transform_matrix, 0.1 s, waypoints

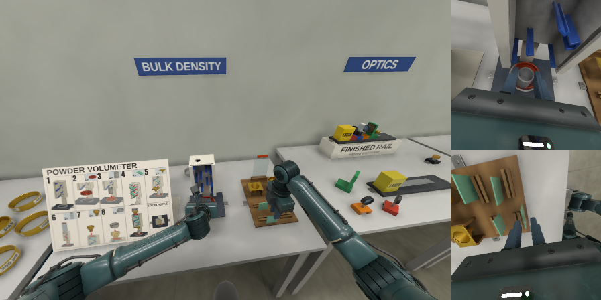R 478 -190 84, -1 0 -100, -98 -20 1, 20. L 541 93 70, 83 5 -55, 5 -100 -2, 31. Base. Camera 119 0 606, 84 0 -54, 0 -100 0
right matrix: 0.195 -0.981 -0.007 0.478 -0.981 -0.195 -0.004 -0.190 0.003 0.007 -1.000 0.084; gripper: 0.020
left matrix: 0.554 0.048 0.831 0.541 0.006 -0.999 0.054 0.093 0.832 -0.025 -0.554 0.070; gripper: 0.031
base: 0.000 0.000 0.000

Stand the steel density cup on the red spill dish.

right matrix: 0.198 -0.980 -0.007 0.478 -0.980 -0.198 -0.005 -0.190 0.003 0.007 -1.000 0.084
left matrix: 0.554 0.048 0.831 0.564 0.006 -0.999 0.054 0.090 0.833 -0.025 -0.553 0.062; gripper: 0.025
base: 0.000 0.000 -0.001
